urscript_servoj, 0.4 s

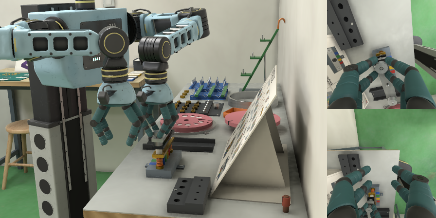R joints 108 75 -107 121 -86 88 25, 404 -300 991, 0 0 -100, -94 -35 0, 45, tips 19 -31 131, 19 30 131, -19 30 131, -19 -30 131. L joints 94 -6 -99 81 -84 82 -89, 390 -118 953, 0 0 -100, -100 -8 0, 14, tips 19 15 131, 19 -15 131, -19 -15 131, -19 15 131. Torso joints 712. Base. Camera 1009 -1029 1302, -53 81 -25, 84 54 -4
servoj([1.8862, 1.3074, -1.8720, 2.1081, -1.5043, 1.5298, 0.4335]) # right
rq_move(153) # right
set_thumb([0.019, -0.031, 0.131]) # right
set_index([0.019, 0.030, 0.131]) # right
set_middle([-0.019, 0.030, 0.131]) # right
set_ring([-0.019, -0.030, 0.131]) # right
servoj([1.6463, -0.0989, -1.7254, 1.4170, -1.4714, 1.4251, -1.5565]) # left
rq_move(224) # left
set_thumb([0.019, 0.015, 0.131]) # left
set_index([0.019, -0.015, 0.131]) # left
set_middle([-0.019, -0.015, 0.131]) # left
set_ring([-0.019, 0.015, 0.131]) # left
set_torso([0.712])
set_base([0.000, 0.000, 0.0000])

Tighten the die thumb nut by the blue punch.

set_index([0.019, 0.031, 0.131]) # right
set_middle([-0.019, 0.031, 0.131]) # right
servoj([1.6693, -0.1003, -1.7482, 1.4218, -1.4475, 1.4013, -0.4835]) # left
rq_move(225) # left
set_thumb([0.019, 0.015, 0.132]) # left
set_middle([-0.019, -0.014, 0.131]) # left
set_base([0.000, 0.000, -0.0002])
